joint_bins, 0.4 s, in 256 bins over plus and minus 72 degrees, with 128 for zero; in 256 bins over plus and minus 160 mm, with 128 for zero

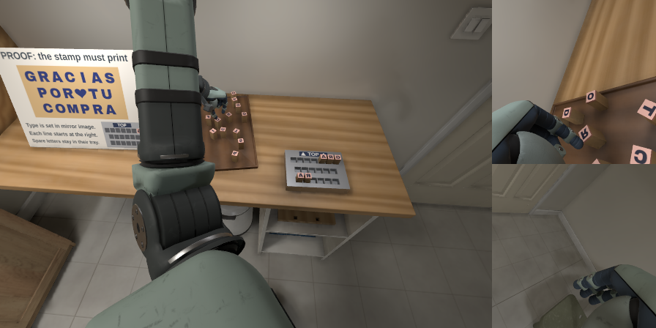R joints 170 65 38 136 82 1 -11, 397 -338 204, 0 0 -100, 94 -35 0, 81, tips 13 -10 103, 18 89 104, 3 90 105, -11 90 102. L joints 153 38 -70 106 -43 -3 -40, 316 595 76, 0 0 -100, -95 -30 0, 12, tips 12 -22 104, 12 -57 106, 6 -36 63, -8 -33 55. Torso joints 718. Base. Head 58 54. Camera 90 63 581, 31 49 -81, 85 -53 0

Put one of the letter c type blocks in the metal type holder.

128 128 128 128 128 128 128 255 128 128 128 128 128 128 128 128 128 128 128 128 128 133 125 125 125 128 125 37 128 128 128 128 128 128 128 128 128 128 128 128 128 128 128 128 128 128
